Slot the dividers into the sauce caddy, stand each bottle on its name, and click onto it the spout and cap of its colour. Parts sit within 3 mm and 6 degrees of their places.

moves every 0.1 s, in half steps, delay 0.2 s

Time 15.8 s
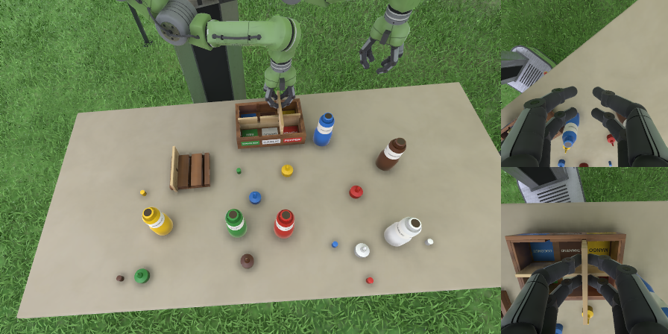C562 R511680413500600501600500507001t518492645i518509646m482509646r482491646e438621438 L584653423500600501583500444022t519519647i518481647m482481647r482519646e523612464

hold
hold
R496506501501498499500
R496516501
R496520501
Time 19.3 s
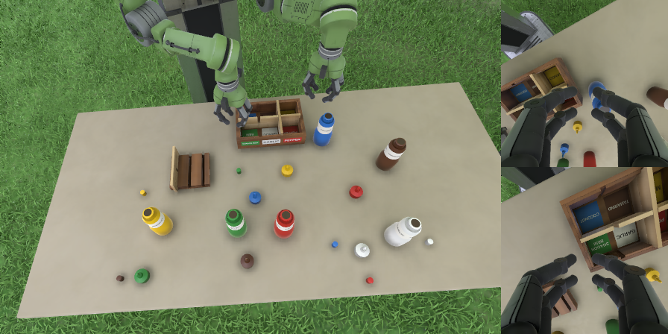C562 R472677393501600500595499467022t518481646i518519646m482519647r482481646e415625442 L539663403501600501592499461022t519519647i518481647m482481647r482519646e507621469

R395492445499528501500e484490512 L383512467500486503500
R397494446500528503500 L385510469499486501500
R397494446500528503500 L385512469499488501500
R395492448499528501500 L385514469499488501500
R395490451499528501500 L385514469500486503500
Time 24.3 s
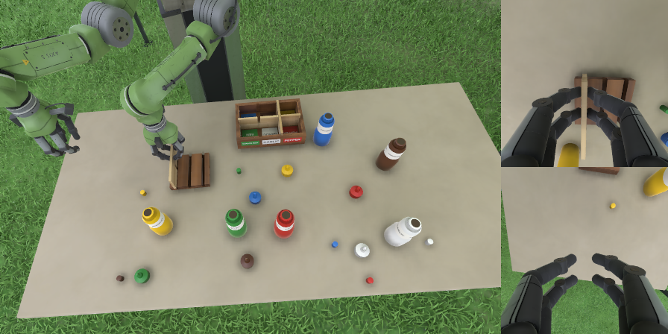C562 R363653359500600500523500403022t518481646i518519646m482519647r482481646e397612425 L425685370499600500600501508001t519508646i518491646m482491646r482508646e469612432

R564506478498470504500 L592468556501502499500
R576508472497464506500t500493500 L600472562
R581508470497460506500 L602476563
R583510468497460503500 L600482565
R583510468497460503500 L600484565
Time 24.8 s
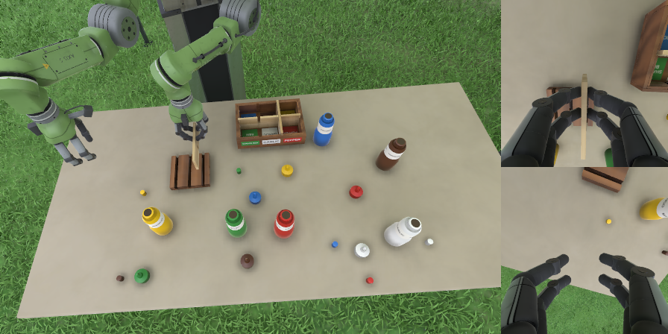C562 R376655353497600499543501410045t518469646i518530647m482531647r482470646e400613425 L446677383499600500600501507001t519508646i518491646m482491646r482508646e483624447

R581508470496460504500 L600484565
R581508470494460503500 L600484565
R583508468494460503500 L602488563
R583508471496460501500 L600496562500502497500
R581506470496460501500e520496484 L599504561
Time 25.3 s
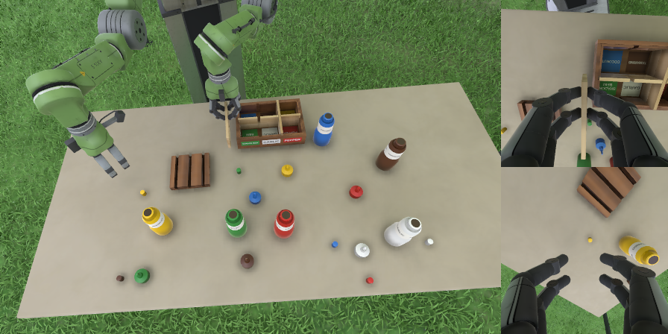C562 R397658345495600495572500431046t518469646i518531647m482531647r482469646e406615422 L471672399499600500600501507001t519508646i518491646m482491646r482508646e497630466

R581506470494460503500e522496482 L586512553
R583506468494460503500e523496481 L567518544501500499500
R581508470494460500500 L543518528
R580506468494460500500 L521510513
R580506468494460500500
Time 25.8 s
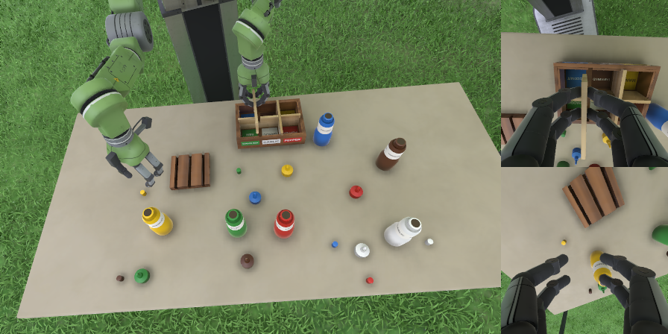C562 R418660336495599490592501461046t518469646i518531647m482531647r482469646e412614418 L492675412499600500600501506001t519508646i518491646m482491646r482508646e503630485

R579506470494460500500
R580506471493460498500
R580506471493460498500
R580506471493460498500
R579506472493460498500
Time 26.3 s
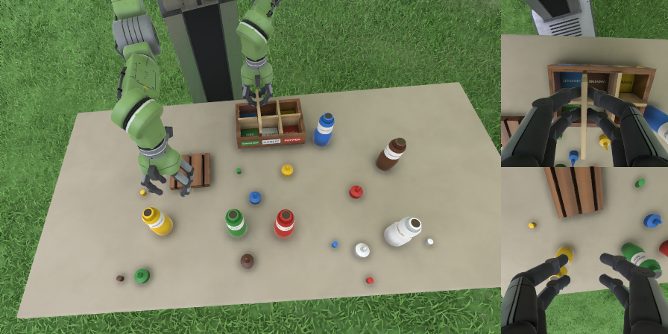C562 R439662327499599484600500496046t518469646i518531647m482531647r482469646e418613411 L494676412500600500600500506001t519508646i518491646m482491646r482508646e503630487

R580506471493460498500
R580508471493460498500 L499498501
R579510470494460497500
R579512470494460497500
R572512468494464497500
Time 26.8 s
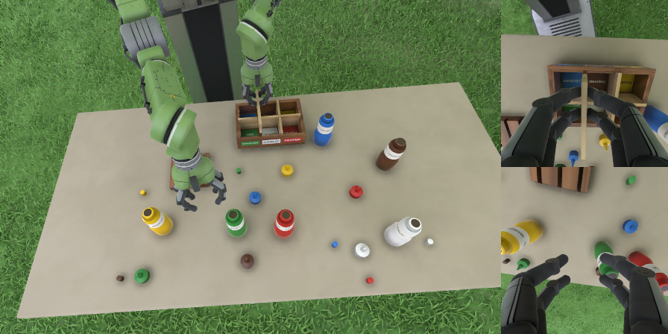C562 R461665319506598481595501531046t518469646i518531647m482531647r482469646e426610404 L493675412500600500600500506001t519508646i518491646m482491646r482508646e503630487

R560516470496470496500
R540512478497478497500
R517506492
hold
hold
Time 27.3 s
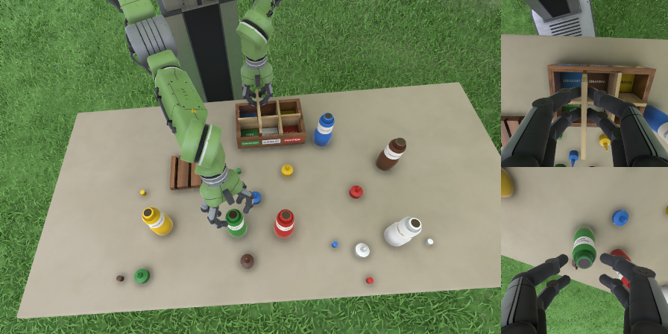C562 R476668312513597481583500555046t518469646i518531647m482531647r482469646e434604394 L494675412500600500600500506001t519508646i518491646m482491646r482508646e503630487

hold
hold
hold
R497498500
hold
hold
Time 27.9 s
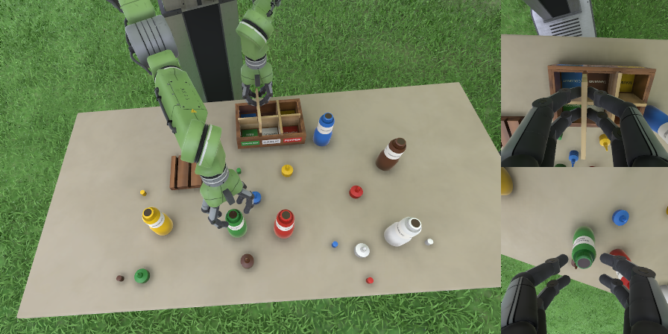C562 R476668312513597480583500555046t518469646i518531647m482531647r482469646e434604394 L493675412500600500600500506001t519508646i518491646m482491646r482508646e503630487

hold
L500510506500502500500
L500520506501504501500
L501522504
L501520501
L500522503
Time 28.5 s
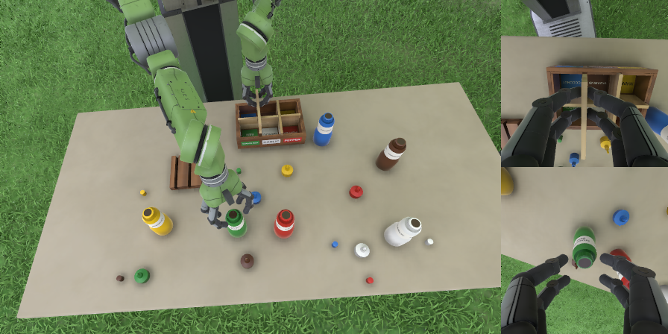C562 R476668312513597480583500555046t518469646i518531647m482531647r482469646e434604394 L494678413499600501600501505001t519508646i518491646m482491646r482508646e504630487

L499520501
hold
L499502501
hold
hold
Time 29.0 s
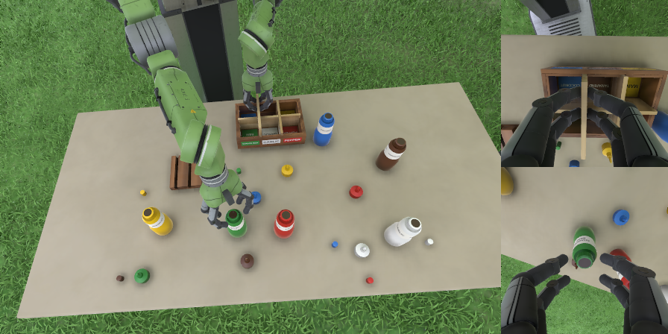C562 R476668312513597480583500555046t518469646i518531647m482531647r482469646e434604394 L494682413499600501600501504001t519508646i518491646m482491646r482508646e504631488

hold
L500508500
L500516500
L500520503
L500516503
L499510501
hold
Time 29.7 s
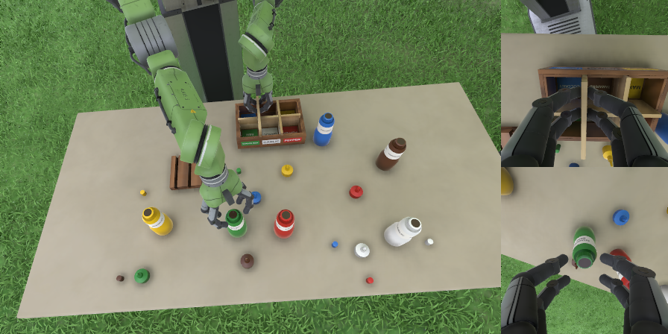C562 R476668312513597480583500555046t518469646i518531647m482531647r482469646e434604394 L494685413499600501600501505001t519508646i518491646m482491646r482508646e504631488

hold
hold
R500520503499500499500
R500540503
R500534503
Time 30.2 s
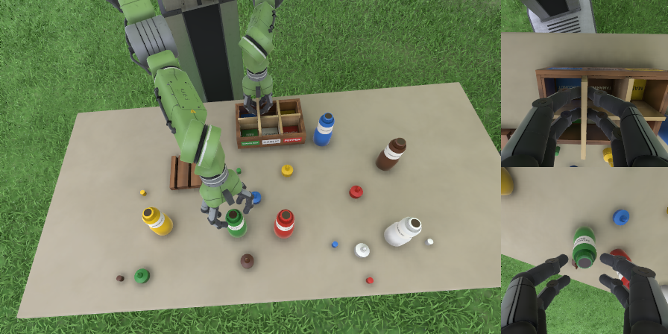C562 R476668312513597480583500555046t518469646i518531647m482531647r482469646e434604394 L494687413499600501600501505001t519508646i518491646m482491646r482508646e504632488

hold
hold
L500498503
hold
hold
R499520501 L499512501499500499500
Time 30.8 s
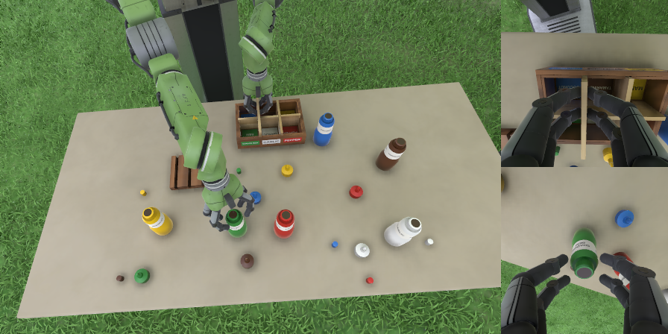C562 R476674312513597480583500555046t518469646i518531647m482531647r482469646e434605394 L494687413499600501600501505001t519508646i518491646m482491646r482508646e504632488

R499538501t500502500i500497500m500497500r500502500 L499522501
R500534503t500504500i500495500m500495500r500505500 L500524500
R499516501m500495500 L500520500t500481490i500530482m500529483r500472484
Rt500504500i500495500m500495500r500505500 L500512503t500493497i500511495m500511495r500490495
R497502503t500504500i500495500m500495500r500505500 L500506503t500501500i500499500m500499500r500501500
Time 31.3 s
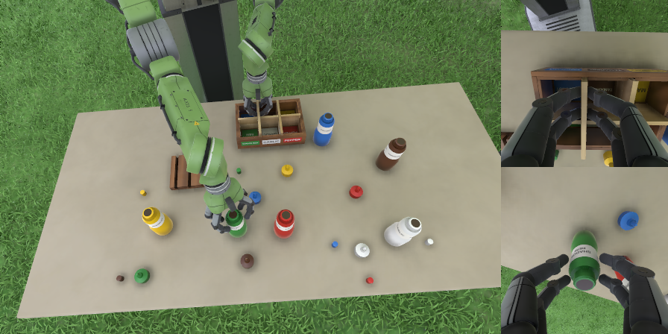C562 R476680312513597480583500555043t518470646i518529647m482529647r482470646e435606393 L494690413500600501600500505001t519508646i518491646m482491646r482508646e504632489

R500500503t500504500i500495500m500495500 Lt500501500i500499500m500499500r500501500
R500502503t500504500i500501500m500495500r500504500 Lt500502500i500499500m500498500r500501500
Rt500502500i500495499m500495499r500504499 Li500498500m500498500r500501500
Rt500508498i500487496m500488496r500513496 L499496501t500505500i500495500m500495500r500506500
Rt500513496i500478493m500480493r500520493 L499476501t500508500i500492500m500493500r500509500
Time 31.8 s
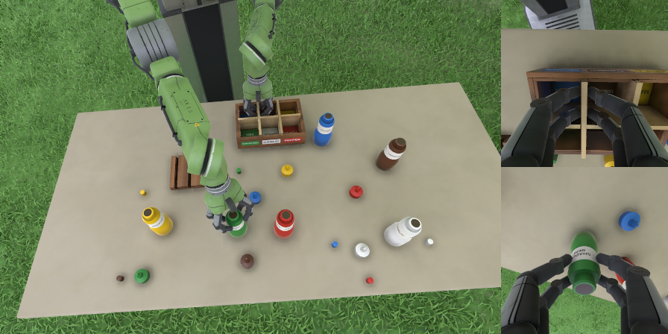C562 R476681312514597480583500555034t518475646i518525647m482524647r482475647e435606393 L494692413500600501600500505006t519511646i518488647m482489646r482511647e504632489

R498494504t500514495i500478492m500478492r500522492 L501456501t500507500i500494500r500507500
R497480511500498500500m500479492 L516452499499494501500
R498462521499494499500 L534460495500486500500
R500450547499488499500 L560470487500478500500
R500448572500486500500 L581478481500472500500
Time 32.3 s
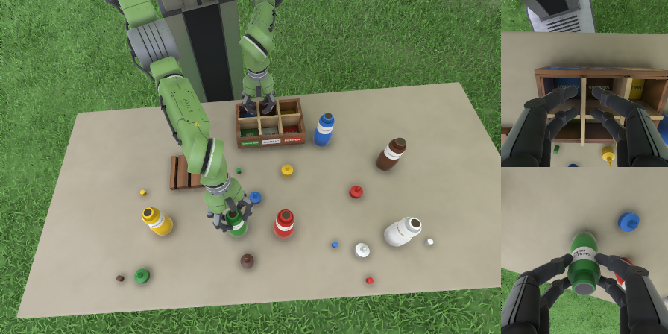C562 R476680313513597480583500555030t519476646i518523646m482522646r482477646e434606394 L495685412499600500600501506021t519518646i518481647m482482646r482519647e503631489

R500454593500482500500 L600488480500468500500
R504458603500482500500 L605492480500468497500
R508468611501480501500 L605494483500470497500
R514472611501480501500 L601492490500470497500
R517476611501480501500e478510570 L596486503500470497500e506502478
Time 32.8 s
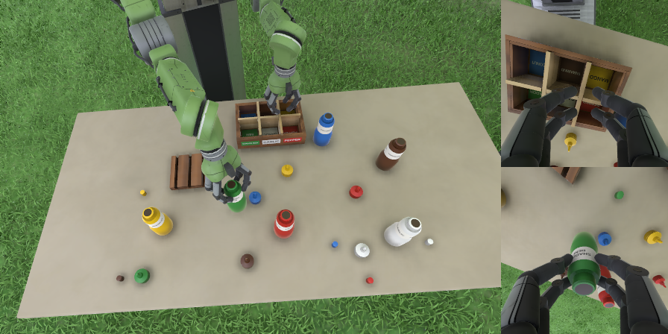C562 R476668331517597481575500566030t519476646i518523646m482522646r482477646e429614411 L516680408499600500595501530022t519519646i518481647m482481646r482519647e502631482

R518478612500482500500e477508569 L593478517500468497500e513498476
R518476612500480500500e476506564 L591470529501466499500e515494481
R517474611503480500500e486506535 L594464541501466499500e516490482
R517474611503480500500 L594460543501464499500
R517482611500480500500 L592460545501464499500
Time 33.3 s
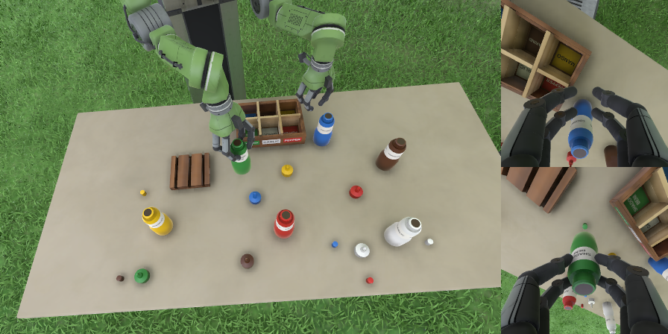C562 R480662359519597483563501577030t519476646i518523646m482522646r482477646e422618430 L541676409499600500583501555022t519519646i518481647m482481646r482519647e504631475

R516494609500480500500 L591458546501464499500
R514502602501482499500 L591456549501464499500
R509512585501486499500 L589454548501464499500
R504516562501490499500 L589454545501464499500
R500512535501494501500 L589454545501464499500
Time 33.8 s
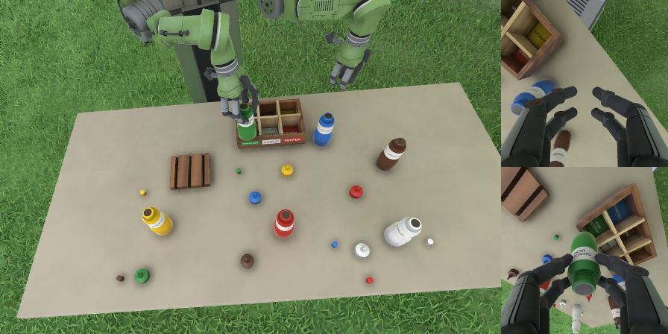C562 R484659387521597487549501587030t519476646i518523646m482522646r482477646e414620443 L565666421499600500562501579022t519519646i518481647m482481646r482519647e511627470

L584456542501466499500
L567464536500472497500
L549474528500478497500
L525484518
L507490507
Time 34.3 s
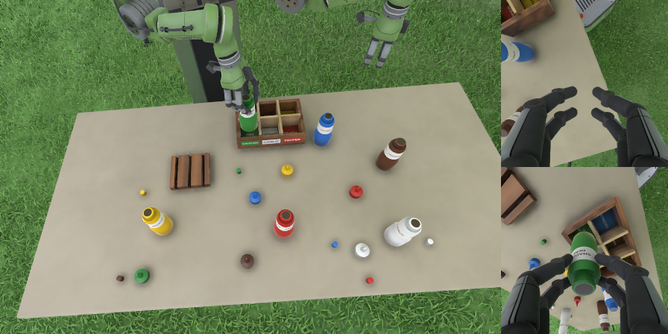C562 R485662395521597489545501589030t519476646i518523646m482522646r482477646e411621446 L587655432499600500536501593022t519519646i518481647m482481646r482519647e524620466

L496496501500500500500
hold
hold
hold
hold
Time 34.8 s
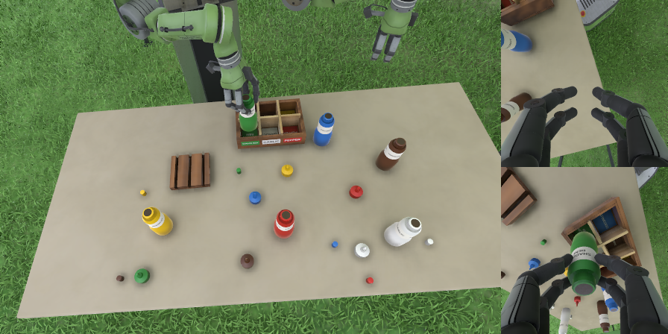C562 R485662395521597489545501589030t519476646i518523646m482522646r482477646e411621446 L590653434499600499531501595022t519519646i518481647m482481646r482519647e527618466

hold
L496498501
hold
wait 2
R500516500501500501500
R503536497503500503500i501480493m501481493r501521493
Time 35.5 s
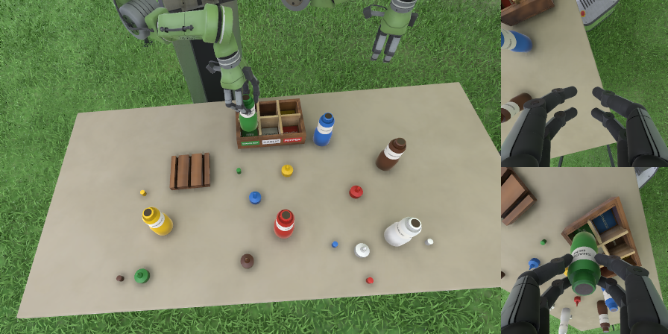C562 R485662395521597489545501589030t519476646i518523646m482522646r482477646e411621446 L590653433499600499531501595022t519519646i518481647m482481646r482519647e526618466

R500554497
R499558499
R497552503
R497538503t499510497i501485495m501485495r501516495
R497520503t500504499i500495499m500495499r500505499
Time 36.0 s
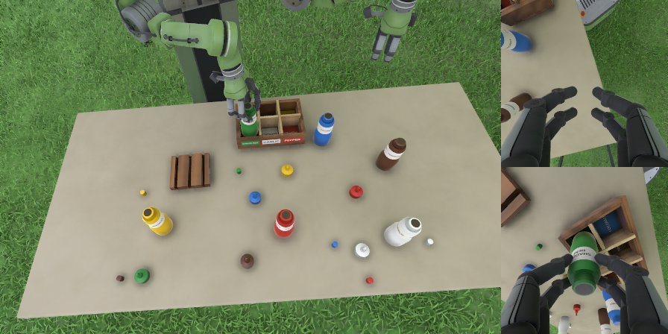C562 R486672394519598490545500589030t519476646i518523646m482522646r482477646e412623445 L590653433499600500531501595022t519519646i518481647m482481646r482519647e526618466

R499508501t500499500i500501500m500501500r500499500
R497502500t500499500i500501500m500501500r500499500
R496504501t500498500i500501500m500501500r500498500
R496502501t500498500i500502500m500502500r500498500
R497496503t500494500i500506500m500507500r500494500
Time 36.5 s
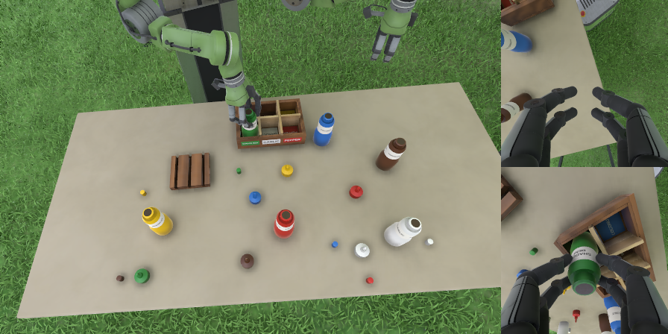C562 R486678394520597490545500589034t519475646i518525647m482524647r482475646e411625446 L590653434499600499531501595022t519519646i518481647m482481646r482519647e526618466

R497474503t500494500i500507500m500508500r500493500
R497450503t500496500i500505500r500495500
R496438501m500503500
R496438501
R504446499m500499500
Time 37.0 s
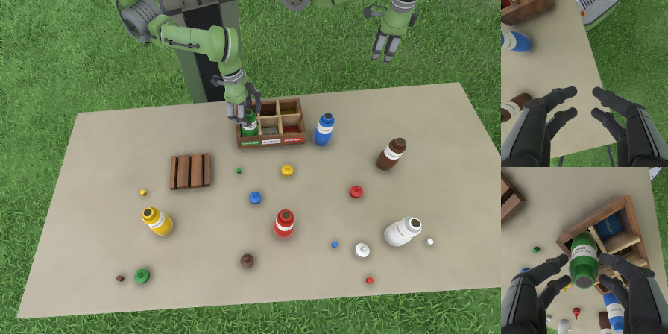C562 R486673395520597490545500589046t519469646i518531647m482531647r482469646e411624446 L590653433499600500531501595022t519519646i518481647m482481646r482519647e526618466

R520452498
R543462495
R561472495
R585486494499498499500
R603494493
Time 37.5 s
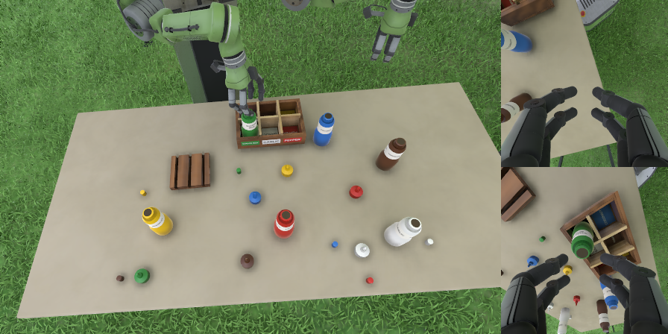C562 R490660394520597490545500589047t519469646i518531647m482531647r482468646e416621442 L590653434499600499531501595022t519519646i518481647m482481646r482519647e527618466

R613504494
R615510496500500497500
R613514497
R613516497499500496500
R610524497
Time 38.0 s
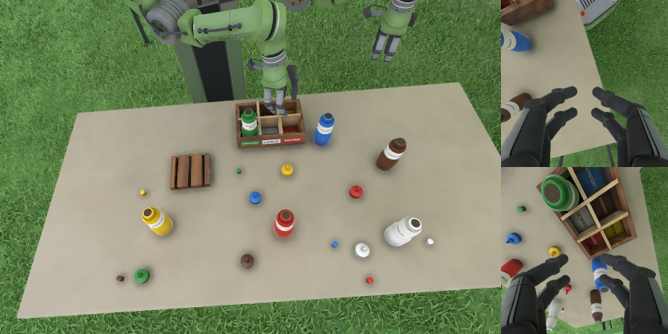C562 R516660392520597490545500590047t519469646i518531647m482531647r482468646e437617433 L590653433499600500531501595022t519519646i518481647m482481646r482519647e526618466

R605528497499500496500
R585526497
R562522496
R531514498
hold
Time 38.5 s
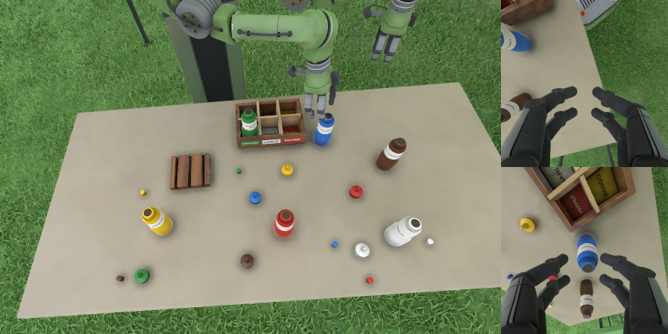C562 R544666391521597489545500589047t519469646i518531647m482531647r482468646e459608427 L590653433499600500531501595022t519519646i518481647m482481646r482519647e526618466

hold
hold
hold
hold
R499514499
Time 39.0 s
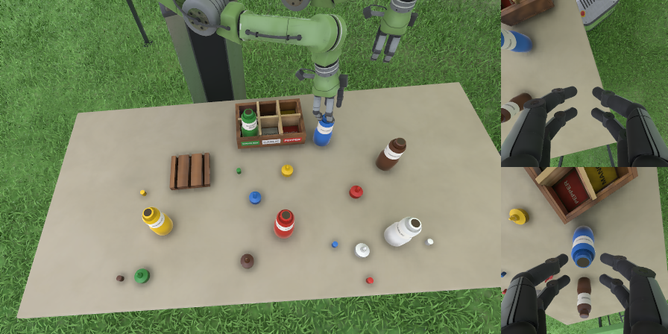C562 R548668391522597489545500589047t519469646i518531647m482531647r482468646e462606426 L590653434499600499531501595022t519519646i518481647m482481646r482519647e526618466

R499530496
R497540497
R497540500
R499536501
R497532503t500502500i500497500m500497500r500503500
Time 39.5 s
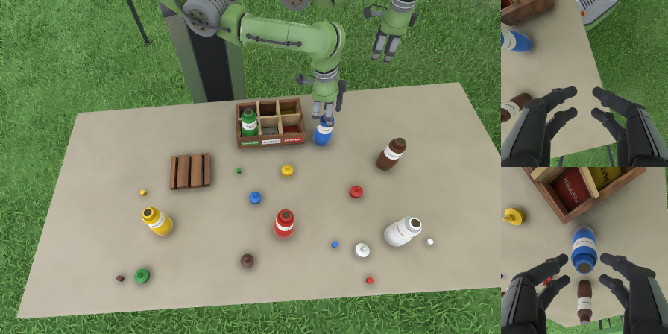C562 R548673390522597489545500590047t519469646i518531647m482531647r482468646e463606426 L590653433499600499531501595022t519519646i518481647m482481646r482519647e526618466

R496522501t500504500i500495500m500495500r500505500
R496510501i500495500m500495500
R499504501t500504500i500495500m500495500r500505500
Rt500504500i500495500m500495500r500505500
R499500501t500504500i500495500m500495500r500505500
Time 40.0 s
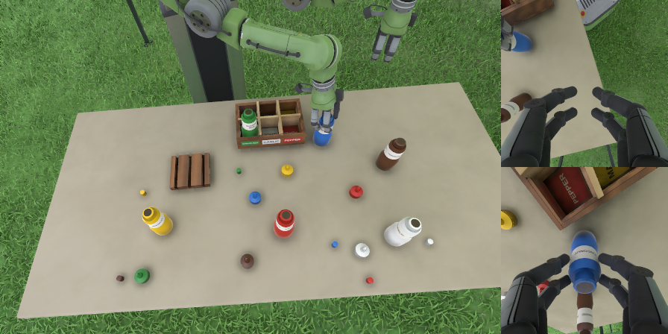C562 R548680390522597489545500589040t519472646i518528647m482528647r482472646e463607425 L590653433499600499531501595022t519519646i518481647m482481646r482519647e526618466

R496500501t500499500i500500499m500495500r500505500
R496502501m500498500r500499500
Rt500506499i500491498m500492498r500508498
R497500500t500511497i500484496m500485495r500514495
R496492501t500512497i500483496m500484495r500516495
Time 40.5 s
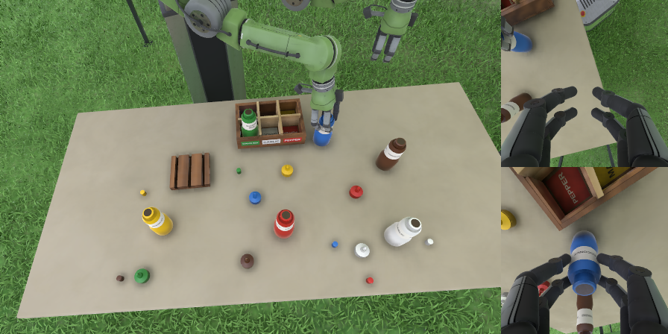C562 R548681390522597489545500590037t519473646i518526646m482523647r482476647e464607425 L590653434499600499531501595022t519519646i518481647m482481646r482519647e526618466

R494468506500504500500
R494440511499510499500m500486495
R492416521499516499500t499512496i500483494m500484494r500517494
R484410529500520500500t499513496i500480493m500482493r500519493
R475418529500520500500t499515495i500478492m500480492r500521492
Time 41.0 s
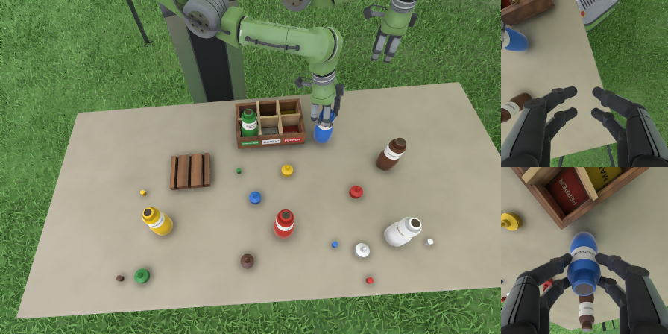C562 R547674391522597488549500587032t519475646i518523646m482521646r482477646e462608427 L590653433499600500531501595022t519519646i518481647m482481646r482519647e526618466

R464438529500520500500
R450460528500520500500
R434474529500520500500
R413484533501522501500
R399490538501526501500
